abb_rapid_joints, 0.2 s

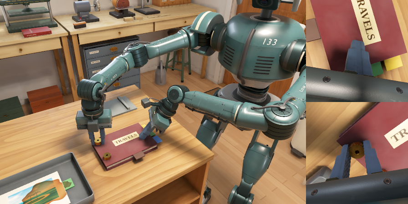R joints 76 30 -73 52 -106 91 -26, 607 -284 41, -1 -1 -100, -72 69 0, 23. L joints 75 -2 -91 82 -130 62 48, 481 -183 41, 42 -40 -82, -69 -72 0, 0. Torso joints 384. Base. Camera 956 269 617, -63 -54 -55, -66 75 1
T_ROB_R: MoveAbsJ [76.3,30.2,-72.6,52.4,-105.7,91.5,-25.9], vmax, fine, tool0;
T_ROB_R: g_MoveTo 23.2;
T_ROB_L: MoveAbsJ [75.0,-2.5,-91.0,81.7,-130.0,62.1,47.7], vmax, fine, tool0;
T_ROB_L: g_MoveTo 0.0;
Set_torso [384.4];
Set_base [0.0,0.0,0.0];

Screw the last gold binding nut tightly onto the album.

T_ROB_R: MoveAbsJ [75.6,30.1,-71.1,52.4,-107.1,91.8,3.8], vmax, fine, tool0;
T_ROB_R: g_MoveTo 12.2;
T_ROB_L: MoveAbsJ [74.8,-2.6,-91.2,81.2,-129.7,62.2,47.6], vmax, fine, tool0;
T_ROB_L: g_MoveTo 0.2;
Set_base [0.0,0.2,0.0];
